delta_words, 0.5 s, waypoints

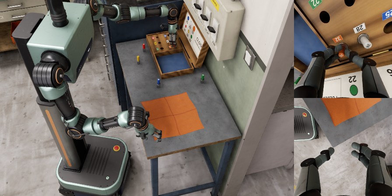R -18 1322 872, 27 95 16, 95 -24 -19, 43, tips 0 -31 145, 12 29 146, -12 29 146. L 138 1398 1672, 10 99 -11, 29 7 95, 6, tips 0 12 145, 12 -10 147, -12 -11 147. Base. Camera 2267, -2 76 65, 100 3 0

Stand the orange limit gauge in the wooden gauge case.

R right 0 open 1t500500500i500500500m500500500 L left 11 up 29 near 2 tipaway 0 open 25t500511500i500486499m500488500 B500500500
